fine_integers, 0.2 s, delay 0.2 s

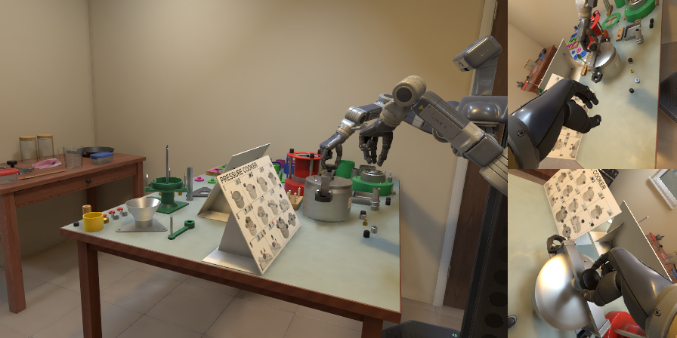R 533 13 213, 0 -1 -100, 76 65 0, 26, tips 15 18 124, 16 74 125, 7 43 65, -10 40 58, -21 40 53. L 359 352 312, 0 0 -100, -62 79 0, 21, tips 15 -29 124, 24 -65 125, 6 -65 126, -10 -40 66, -22 -39 60. Base. Camera 369 1457 493, 32 -92 -21, -94 -33 4
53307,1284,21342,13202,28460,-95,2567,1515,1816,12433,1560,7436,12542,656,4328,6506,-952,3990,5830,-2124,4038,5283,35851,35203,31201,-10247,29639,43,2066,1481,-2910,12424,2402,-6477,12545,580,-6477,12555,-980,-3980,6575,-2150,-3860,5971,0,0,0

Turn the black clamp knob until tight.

53342,1231,21276,22681,21814,-57,1131,1639,3279,12116,1736,5772,12153,656,4428,6306,-1049,4157,5637,-2148,4207,5079,35865,35175,31206,-10242,29640,53,2113,1471,-2918,12426,2401,-6482,12543,582,-6471,12558,-986,-4030,6549,-2106,-3909,5937,-2,-3,-1
